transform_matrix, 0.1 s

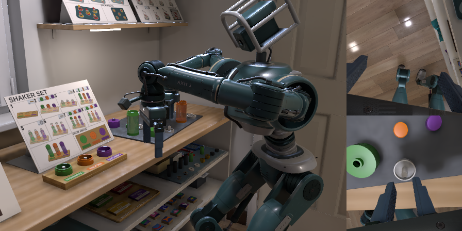R 241 -408 86, 0 1 -100, -66 -75 -1, 26. L 502 212 199, 0 0 -100, 0 -100 0, 110. Base. Camera 752 1104 558, -32 -91 -28, -95 33 1
right matrix: 0.749 -0.663 0.001 0.241 -0.663 -0.749 0.007 -0.408 -0.004 -0.006 -1.000 0.086; gripper: 0.026
left matrix: 1.000 0.000 0.000 0.502 0.000 -1.000 0.000 0.212 0.000 0.000 -1.000 0.199; gripper: 0.110
base: 0.000 0.000 0.000

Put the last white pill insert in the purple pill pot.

right matrix: 0.749 -0.663 0.001 0.242 -0.663 -0.749 0.007 -0.410 -0.004 -0.006 -1.000 0.072
left matrix: 1.000 0.001 0.000 0.502 0.001 -1.000 0.000 0.212 0.000 0.000 -1.000 0.199
